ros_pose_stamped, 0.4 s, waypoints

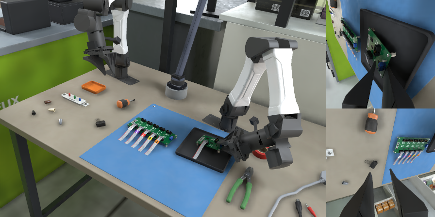R 305 -111 165, 13 42 -90, -43 84 33, 34. L 221 355 34, 30 -74 -60, -4 62 -79, 19. Camera 958 631 622, -69 -50 -52, -63 77 9
right_pose: {position: {x: 0.3053, y: -0.1106, z: 0.1654}, orientation: {x: -0.203, y: 0.953, z: 0.198, w: 0.108}}
right_gripper: {position: 0.0340}
left_pose: {position: {x: 0.2214, y: 0.3545, z: 0.0338}, orientation: {x: -0.086, y: 0.890, z: -0.430, w: 0.127}}
left_gripper: {position: 0.0185}

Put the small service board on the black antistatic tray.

right_pose: {position: {x: 0.3063, y: -0.1101, z: 0.1655}, orientation: {x: -0.203, y: 0.953, z: 0.198, w: 0.110}}
left_pose: {position: {x: 0.2201, y: 0.3615, z: 0.0218}, orientation: {x: -0.081, y: 0.907, z: -0.395, w: 0.125}}
left_gripper: {position: 0.0186}
